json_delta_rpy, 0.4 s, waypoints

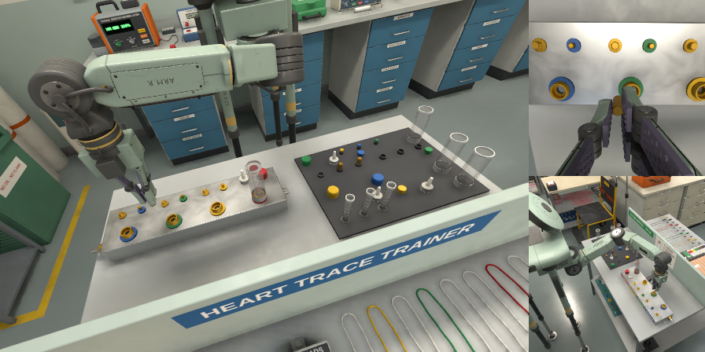R 639 -379 152, 0 1 -100, 0 100 1, 9. Base. Camera 1040 -175 521, -69 11 -71, 26 96 -11

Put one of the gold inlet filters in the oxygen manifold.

{"arm": {"position": {"x": 8.3, "y": -78.6, "z": -31.4}, "rotation": {"roll": -0.4, "pitch": -0.2, "yaw": 0.0}, "grip": 0.00}, "base": {"forward": 0.4, "left": 0.4, "turn_left": 0.0}}
